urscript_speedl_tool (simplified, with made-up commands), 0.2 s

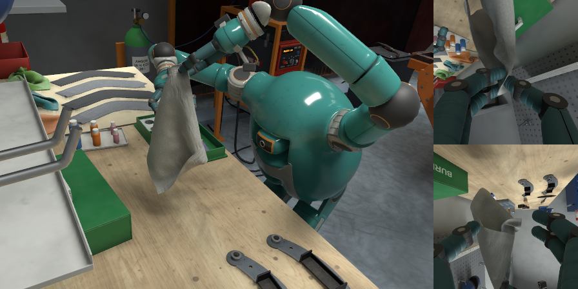R -83 447 908, 24 46 -86, 96 0 27, 66, tips 0 -42 145, 12 41 146, -12 42 147. L -47 254 740, -78 63 4, -25 -24 -94, 0, tips 0 6 143, 12 -8 146, -12 -7 145. Base. Camera 654, 4 51 86, 100 -7 0

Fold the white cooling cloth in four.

right: speedl(in_tool([-0.021, 0.027, -0.005, 0.18, -0.05, 0.06]), a=5)
right: rq_move(127)
right: set_thumb([0.000, 0.003, 0.000])
right: set_index([0.000, 0.000, 0.000])
right: set_middle([0.000, 0.000, 0.000])
left: speedl(in_tool([-0.003, 0.008, 0.006, -0.26, 0.09, -0.21]), a=5)
left: rq_move(255)
left: set_thumb([0.000, 0.000, 0.000])
left: set_index([0.000, 0.000, 0.000])
left: set_middle([0.000, 0.000, 0.000])
set_base([0.000, 0.000, 0.00])
